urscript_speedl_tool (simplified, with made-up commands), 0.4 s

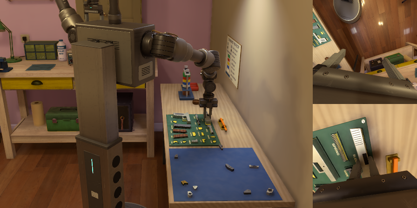R 320 839 1941, 0 100 0, 100 0 2, 21. L -387 285 2122, 0 100 0, -84 0 55, 110. Base. Camera 863, 0 36 93, 100 0 0

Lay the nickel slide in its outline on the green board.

right: speedl(in_tool([0.001, 0.001, 0.018, 0.00, 0.00, 0.00]), a=5)
right: rq_move(226)
left: speedl(in_tool([0.000, 0.000, 0.000, 0.00, 0.00, 0.00]), a=5)
left: rq_move(0)
set_base([0.000, 0.000, 0.000])
